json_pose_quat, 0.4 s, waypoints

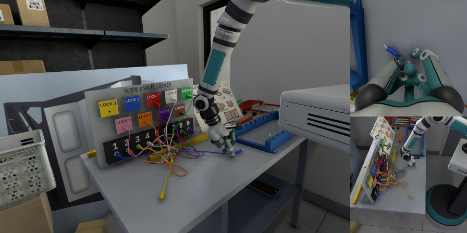R 496 121 16, -16 -38 -91, 37 83 -41, 25, tips 0 17 122, 15 -5 147, -15 -21 75, 12 -14 97, -18 -8 151. Base. Camera -130 504 386, 94 -23 -27, -26 -96 -7
{"arm": {"position": [0.496, 0.121, 0.016], "rotation": [0.041, -0.200, -0.957, 0.208], "gripper": 0.025, "thumb": [0.000, 0.017, 0.122], "index": [0.015, -0.005, 0.147], "middle": [-0.015, -0.021, 0.075], "ring": [0.012, -0.014, 0.097], "little": [-0.018, -0.008, 0.151]}, "base": [0.000, 0.000, 0.000]}

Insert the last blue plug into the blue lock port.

{"arm": {"position": [0.496, 0.117, 0.023], "rotation": [0.038, -0.183, -0.956, 0.224], "gripper": 0.032, "thumb": [0.000, 0.028, 0.103], "index": [0.016, -0.005, 0.147], "middle": [-0.013, -0.018, 0.090], "ring": [0.012, -0.017, 0.093], "little": [-0.023, -0.002, 0.152]}}
